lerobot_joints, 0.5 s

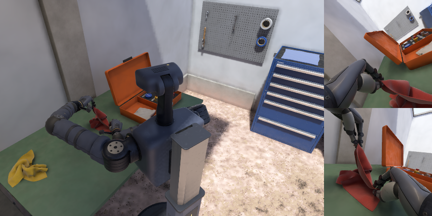R joints 52 3 -88 77 -25 -93 125, 625 36 824, 72 5 -69, 59 -58 57, 0, tips 15 37 125, 24 51 126, 7 52 126, -10 41 65, -21 39 60. L joints 97 29 -122 62 17 23 84, 738 93 957, 32 -42 -85, -52 67 -53, 0, tips 15 -37 125, 24 -49 125, 6 -49 126, -10 -43 56, -22 -41 51. Torso joints 647. Base. Camera -513 429 1803, 66 -48 -58, -59 -81 1
{"right_j1.pos": 52.1, "right_j2.pos": 2.5, "right_j3.pos": -87.6, "right_j4.pos": 77.5, "right_j5.pos": -24.5, "right_j6.pos": -93.3, "right_j7.pos": 125.3, "right_grip.pos": 0, "right_thumb_x.pos": 15.0, "right_thumb_y.pos": 36.7, "right_thumb_z.pos": 124.7, "right_index_x.pos": 24.2, "right_index_y.pos": 51.4, "right_index_z.pos": 125.8, "right_middle_x.pos": 6.6, "right_middle_y.pos": 51.9, "right_middle_z.pos": 125.5, "right_ring_x.pos": -10.2, "right_ring_y.pos": 40.8, "right_ring_z.pos": 65.4, "right_little_x.pos": -21.5, "right_little_y.pos": 39.3, "right_little_z.pos": 59.5, "left_j1.pos": 97.4, "left_j2.pos": 29.1, "left_j3.pos": -122.2, "left_j4.pos": 62.1, "left_j5.pos": 17.1, "left_j6.pos": 23.3, "left_j7.pos": 83.9, "left_grip.pos": 0, "left_thumb_x.pos": 15.2, "left_thumb_y.pos": -36.8, "left_thumb_z.pos": 125.2, "left_index_x.pos": 24.1, "left_index_y.pos": -48.8, "left_index_z.pos": 125.3, "left_middle_x.pos": 6.5, "left_middle_y.pos": -49.1, "left_middle_z.pos": 126.2, "left_ring_x.pos": -10.5, "left_ring_y.pos": -42.6, "left_ring_z.pos": 55.9, "left_little_x.pos": -21.9, "left_little_y.pos": -41.4, "left_little_z.pos": 51.2, "t1.pos": 647.5, "forward.pos": 0.0, "left.pos": 0.0, "turn_left.pos": 0.0}

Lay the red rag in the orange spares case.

{"right_j1.pos": 51.8, "right_j2.pos": 2.2, "right_j3.pos": -87.7, "right_j4.pos": 77.3, "right_j5.pos": -24.7, "right_j6.pos": -93.5, "right_j7.pos": 125.4, "right_grip.pos": 0, "right_thumb_x.pos": 15.5, "right_thumb_y.pos": 49.7, "right_thumb_z.pos": 122.2, "right_index_x.pos": 22.4, "right_index_y.pos": 43.2, "right_index_z.pos": 123.4, "right_middle_x.pos": 6.0, "right_middle_y.pos": 43.1, "right_middle_z.pos": 123.8, "right_ring_x.pos": -10.2, "right_ring_y.pos": 40.8, "right_ring_z.pos": 64.0, "right_little_x.pos": -21.5, "right_little_y.pos": 39.3, "right_little_z.pos": 57.5, "left_j1.pos": 97.4, "left_j2.pos": 29.1, "left_j3.pos": -122.2, "left_j4.pos": 62.1, "left_j5.pos": 17.1, "left_j6.pos": 23.3, "left_j7.pos": 83.9, "left_grip.pos": 0, "left_thumb_x.pos": 16.0, "left_thumb_y.pos": -51.0, "left_thumb_z.pos": 120.7, "left_index_x.pos": 22.0, "left_index_y.pos": -42.5, "left_index_z.pos": 123.2, "left_middle_x.pos": 5.5, "left_middle_y.pos": -42.7, "left_middle_z.pos": 123.1, "left_ring_x.pos": -10.7, "left_ring_y.pos": -42.8, "left_ring_z.pos": 55.6, "left_little_x.pos": -21.4, "left_little_y.pos": -41.0, "left_little_z.pos": 51.4, "t1.pos": 647.4, "forward.pos": 0.0, "left.pos": 0.0, "turn_left.pos": 0.0}
